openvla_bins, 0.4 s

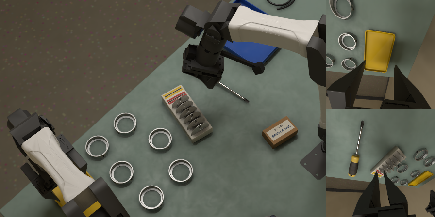R 126 -67 1421, -23 55 80, -7 81 -58, 16. L -224 193 1317, 8 47 88, -76 60 -25, 75. Camera 1343, -8 -47 -88

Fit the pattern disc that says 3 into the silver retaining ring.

109 151 123 128 83 92 54 128 128 128 128 128 128 255
